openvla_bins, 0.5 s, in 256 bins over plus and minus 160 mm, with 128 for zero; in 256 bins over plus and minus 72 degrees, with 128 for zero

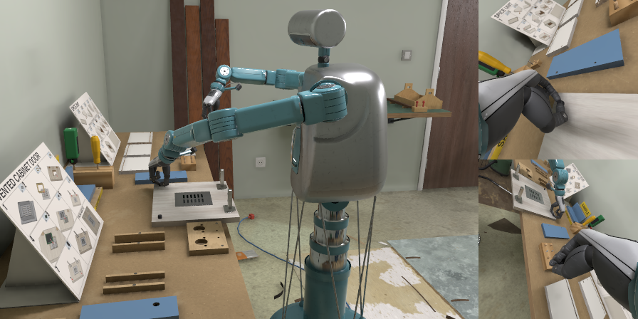R -122 -168 1990, -2 96 29, -58 22 -78, 0, tips 8 40 123, 20 47 125, 3 51 126. L -294 98 1670, -3 95 31, 79 21 -57, 2, tips 17 -34 107, 18 -56 109, 7 -45 63. Base. Camera 602, 1 -96 -29

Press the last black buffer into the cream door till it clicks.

128 128 128 128 128 128 1 128 128 128 128 128 128 128 128 128 127 138 131 128 128 128 0 128 128 128 128 128 128 128 128 128 128 128 128
